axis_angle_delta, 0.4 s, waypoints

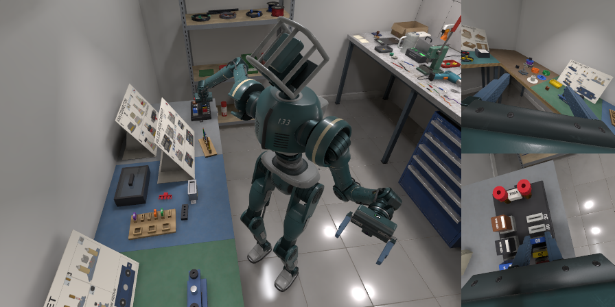R -103 -787 66, -25 -37 -89, -83 56 0, 28. L 272 482 310, 99 11 -7, 11 -99 5, 110. Base. Camera 799 581 1029, -48 -59 -65, -76 65 -4

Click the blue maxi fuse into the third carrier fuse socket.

right position: 0.0 0.0 0.0; gripper: 4.3
left position: 0.0 0.0 0.0
base: 0.0 0.0 0.0
